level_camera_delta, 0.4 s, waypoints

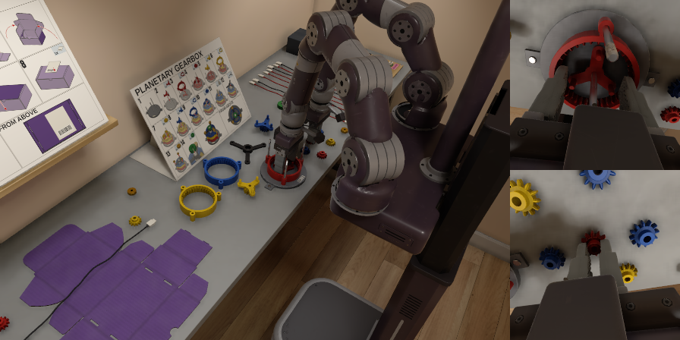R 268 923 1196, 0 100 0, 58 0 82, 15. L 162 904 1035, -1 100 0, 55 1 83, 66. Base. Camera 948, 5 67 74, 100 -7 0

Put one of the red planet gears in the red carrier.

R500500500500500500494 L499489500500500500500 B500500500
